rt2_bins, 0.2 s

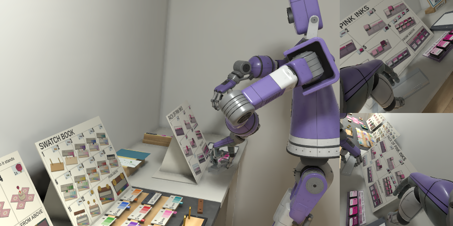R 369 -240 243, 0 0 -100, 71 71 0, 42, tips 16 19 124, 24 75 125, 6 76 125, -10 40 66. L 291 74 60, 0 0 -100, -97 26 0, 38, tips 15 -23 124, 24 -76 125, 6 -76 125, -10 -43 56. Base. Camera 19 1800 625, 28 -94 -21, -95 -30 8

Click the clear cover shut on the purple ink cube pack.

0 128 128 128 128 128 128 144 128 128 128 128 128 128 128 128 128 128 128 128 129 91 129 128 129 137 193 128 128 128 128 128 128 128 128 128 128 128 128 128 128 128
